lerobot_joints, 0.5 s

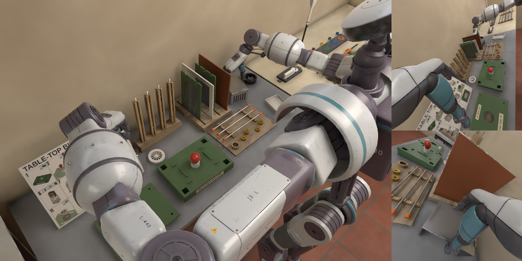R joints 45 35 -33 69 79 -74 -68, 720 -288 62, -1 0 -100, 27 96 0, 99, tips 21 -6 153, 29 115 155, 6 112 155. L joints 56 105 -52 115 121 -53 -41, 458 519 428, 0 0 -100, -71 71 0, 119, tips 22 14 152, 30 -130 154, 6 -130 154. Torso joints 562. Base. Camera -192 769 1241, 50 -43 -75, -66 -75 0
{"right_j1.pos": 44.8, "right_j2.pos": 35.0, "right_j3.pos": -32.8, "right_j4.pos": 68.6, "right_j5.pos": 79.0, "right_j6.pos": -73.9, "right_j7.pos": -67.7, "right_grip.pos": 84, "right_thumb_x.pos": 21.3, "right_thumb_y.pos": -6.5, "right_thumb_z.pos": 153.3, "right_index_x.pos": 29.4, "right_index_y.pos": 114.7, "right_index_z.pos": 154.8, "right_middle_x.pos": 5.7, "right_middle_y.pos": 112.1, "right_middle_z.pos": 154.7, "left_j1.pos": 55.7, "left_j2.pos": 104.6, "left_j3.pos": -51.6, "left_j4.pos": 114.7, "left_j5.pos": 121.3, "left_j6.pos": -52.7, "left_j7.pos": -40.9, "left_grip.pos": 100, "left_thumb_x.pos": 21.5, "left_thumb_y.pos": 13.6, "left_thumb_z.pos": 151.9, "left_index_x.pos": 29.9, "left_index_y.pos": -129.6, "left_index_z.pos": 153.6, "left_middle_x.pos": 5.8, "left_middle_y.pos": -130.2, "left_middle_z.pos": 154.5, "t1.pos": 562.1, "forward.pos": 0.0, "left.pos": 0.0, "turn_left.pos": 0.0}

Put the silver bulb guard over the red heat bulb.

{"right_j1.pos": 44.8, "right_j2.pos": 35.0, "right_j3.pos": -32.7, "right_j4.pos": 68.5, "right_j5.pos": 79.0, "right_j6.pos": -73.9, "right_j7.pos": -67.7, "right_grip.pos": 69, "right_thumb_x.pos": 21.3, "right_thumb_y.pos": 6.3, "right_thumb_z.pos": 155.7, "right_index_x.pos": 29.5, "right_index_y.pos": 106.1, "right_index_z.pos": 155.5, "right_middle_x.pos": 5.7, "right_middle_y.pos": 110.2, "right_middle_z.pos": 154.6, "left_j1.pos": 55.7, "left_j2.pos": 104.5, "left_j3.pos": -51.6, "left_j4.pos": 114.7, "left_j5.pos": 121.2, "left_j6.pos": -52.8, "left_j7.pos": -40.9, "left_grip.pos": 100, "left_thumb_x.pos": 21.5, "left_thumb_y.pos": 13.6, "left_thumb_z.pos": 151.9, "left_index_x.pos": 29.9, "left_index_y.pos": -129.6, "left_index_z.pos": 153.6, "left_middle_x.pos": 5.8, "left_middle_y.pos": -130.1, "left_middle_z.pos": 154.5, "t1.pos": 562.1, "forward.pos": -0.1, "left.pos": 0.0, "turn_left.pos": 0.0}
